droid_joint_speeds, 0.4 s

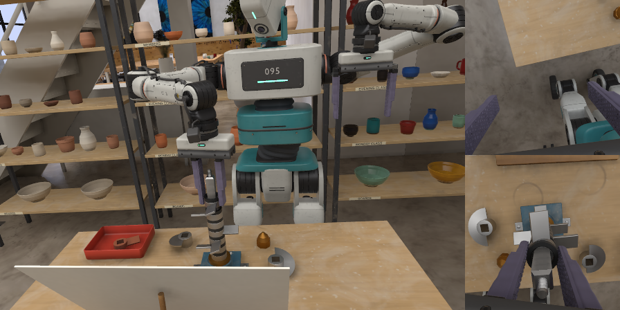R joints 94 29 -94 80 94 -89 -120, 535 -151 215, 0 0 -100, -16 -99 0, 41. L joints 138 64 -108 130 -58 97 -115, 300 249 358, 0 0 -100, 0 -100 0, 128. Torso joints 394. Base. Camera 1204 22 587, -92 -16 -35, -14 99 -8

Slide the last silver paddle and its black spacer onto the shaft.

[-0.04, 0.00, -0.01, 0.00, -0.03, 0.04, 0.00, 0.49, 0.00, 0.00, 0.00, 0.00, 0.00, 0.00, 0.00, 0.00, 0.000, 0.000, 0.000, 0.000]
